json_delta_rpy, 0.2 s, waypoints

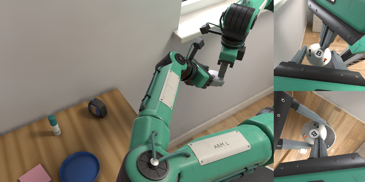R 340 158 1055, -1 0 -100, 54 -84 0, 4. L 356 184 1044, -14 -85 -51, -99 16 1, 74. Camera -17 772 1645, 56 -40 -73, -58 -81 0

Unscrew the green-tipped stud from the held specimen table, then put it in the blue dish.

{"right": {"position": {"x": -0.1, "y": -0.6, "z": 0.2}, "rotation": {"roll": 0.0, "pitch": 0.1, "yaw": -0.1}, "grip": 0.16}, "left": {"position": {"x": 0.6, "y": 0.1, "z": 0.0}, "rotation": {"roll": 0.1, "pitch": -0.1, "yaw": 0.1}, "grip": 0.58}}
